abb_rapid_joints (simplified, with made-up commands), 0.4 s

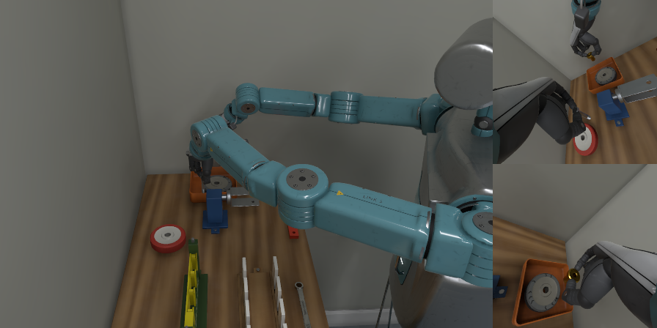R joints 81 23 -63 53 42 -69 41, 704 -253 1034, 1 -1 -100, 97 -24 1, 12, tips 18 28 106, 18 65 108, 7 45 63. L joints 94 -4 -80 34 85 -57 -8, 657 -34 1076, 0 0 -100, -73 69 0, 2, tips 18 -34 106, 18 -58 107, 7 -45 63. Torso joints 358. Base. Camera 247 848 1745, 26 -80 -54, -95 -31 0
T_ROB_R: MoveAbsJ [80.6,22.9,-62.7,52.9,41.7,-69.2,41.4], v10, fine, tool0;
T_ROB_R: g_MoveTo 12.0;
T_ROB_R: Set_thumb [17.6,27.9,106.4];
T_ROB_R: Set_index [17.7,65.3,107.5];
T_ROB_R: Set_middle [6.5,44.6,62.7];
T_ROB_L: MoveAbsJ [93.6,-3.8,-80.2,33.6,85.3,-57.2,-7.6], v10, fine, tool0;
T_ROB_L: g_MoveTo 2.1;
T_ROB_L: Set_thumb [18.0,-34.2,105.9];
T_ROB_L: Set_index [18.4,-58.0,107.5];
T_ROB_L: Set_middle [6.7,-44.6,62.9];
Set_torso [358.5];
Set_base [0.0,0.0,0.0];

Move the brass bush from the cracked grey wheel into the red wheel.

T_ROB_R: MoveAbsJ [80.5,23.0,-62.7,53.3,41.7,-69.3,41.5], v300, fine, tool0;
T_ROB_R: g_MoveTo 0.0;
T_ROB_R: Set_thumb [17.9,34.0,103.7];
T_ROB_R: Set_index [18.7,59.4,104.9];
T_ROB_R: Set_middle [6.5,44.6,63.1];
T_ROB_L: MoveAbsJ [93.6,-3.5,-80.3,34.1,85.2,-57.2,-7.2], v200, fine, tool0;
T_ROB_L: g_MoveTo 0.0;
T_ROB_L: Set_thumb [18.7,-38.5,103.8];
T_ROB_L: Set_index [19.3,-52.5,104.6];
T_ROB_L: Set_middle [6.7,-44.6,62.8];
Set_base [3.0,1.2,6.7];
